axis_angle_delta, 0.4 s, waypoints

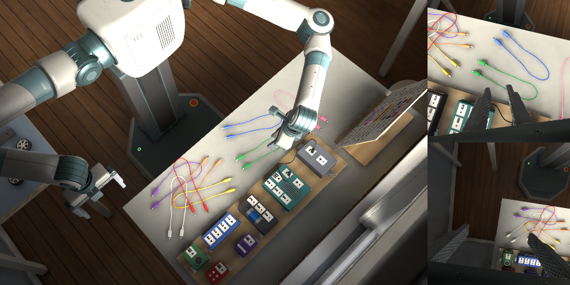R 394 -456 354, 0 0 -100, 0 100 0, 128. L 570 115 150, -29 -13 -95, -41 91 0, 34. Base. Camera 937 -375 1589, -33 21 -92, 68 73 -7

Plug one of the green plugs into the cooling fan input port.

right position: 0.0 0.0 0.0; rotation: -0.83 -0.52 -0.21 0.1
left position: -2.8 -0.4 -2.3; rotation: -0.34 0.44 0.83 32.2
base: 0.0 0.0 0.0
